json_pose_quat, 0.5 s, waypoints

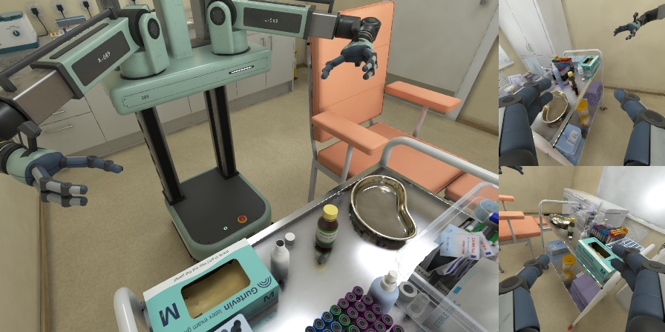R 519 -394 1003, 64 72 -28, 77 -58 28, 93, tips 0 -58 146, 12 52 147, -12 52 147. L 525 259 1043, 44 -87 -23, -89 -39 -23, 93, tips 0 58 146, 12 -53 147, -12 -53 147. Camera 988 -336 1312, -67 39 -63, 54 84 -6
{"right": {"position": [0.519, -0.394, 1.003], "rotation": [0.163, -0.673, -0.431, -0.578], "gripper": 0.093, "thumb": [0.000, -0.058, 0.146], "index": [0.012, 0.052, 0.147], "middle": [-0.012, 0.052, 0.147]}, "left": {"position": [0.525, 0.259, 1.043], "rotation": [0.261, 0.614, -0.486, 0.564], "gripper": 0.093, "thumb": [0.000, 0.058, 0.146], "index": [0.012, -0.053, 0.147], "middle": [-0.012, -0.053, 0.147]}}

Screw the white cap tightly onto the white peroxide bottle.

{"right": {"position": [0.589, -0.288, 0.973], "rotation": [-0.060, -0.512, -0.758, -0.399], "gripper": 0.062, "thumb": [0.000, -0.043, 0.146], "index": [0.012, 0.037, 0.147], "middle": [-0.012, 0.037, 0.147]}, "left": {"position": [0.553, 0.156, 0.994], "rotation": [-0.042, 0.330, -0.759, 0.559], "gripper": 0.063, "thumb": [0.000, 0.043, 0.146], "index": [0.012, -0.037, 0.147], "middle": [-0.012, -0.037, 0.147]}}
